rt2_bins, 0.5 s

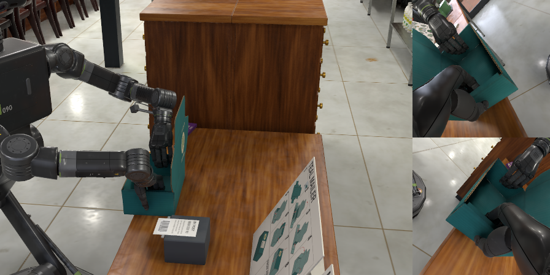R 510 69 37, 7 5 -100, -50 86 0, 3, tips 16 40 122, 20 59 125, 4 59 124, -12 58 121, -27 58 109. L 396 280 49, 5 1 -100, -43 90 -1, 3, tips 14 -36 123, 17 -54 124, 4 -54 122, -12 -57 120, -28 -57 108. Base. Camera 1416 -1020 929, -48 76 -43, 84 53 0

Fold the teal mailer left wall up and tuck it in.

0 128 128 128 128 128 128 255 128 128 128 128 128 128 128 128 128 128 128 128 128 128 128 128 128 120 146 138 129 254 129 124 126 128 127 129 128 126 130 128 128 128 129 129 128 128 128 128
